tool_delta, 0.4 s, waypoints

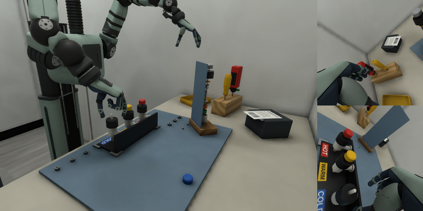R -132 221 521, 0 100 0, 99 0 16, 31, tips 12 9 104, 13 70 105, 6 36 57, -8 35 50. L 138 33 931, 0 100 0, -96 0 27, 81, tips 13 10 103, 18 -89 104, 3 -89 105, -11 -90 102. Base. Camera 352, 1 34 94, 100 -2 0

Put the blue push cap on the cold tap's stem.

R389582541500500523501t500499500i500500500m500500504r500499506 L502498501 B500500500
